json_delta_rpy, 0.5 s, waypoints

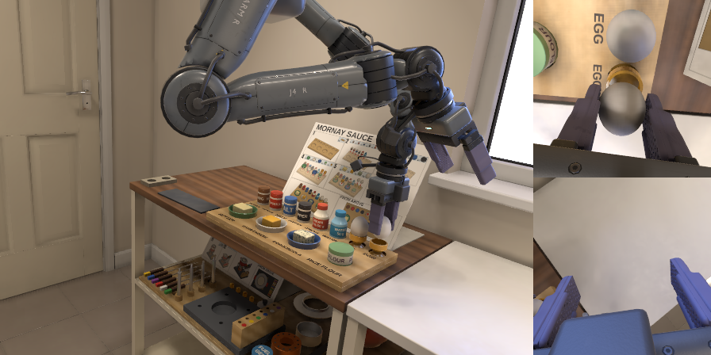R 372 -262 294, 61 -4 -79, 5 -99 9, 94. L 349 -60 95, 0 0 -100, 89 46 0, 43. Base. Camera -137 -888 453, 22 94 -27, 98 -20 9

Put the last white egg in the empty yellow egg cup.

{"right": {"position": {"x": 0.1, "y": 0.1, "z": 0.0}}, "left": {"position": {"x": 1.4, "y": 2.5, "z": -7.8}, "grip": 0.39}, "base": {"forward": 0.0, "left": -0.1, "turn_left": 0.0}}
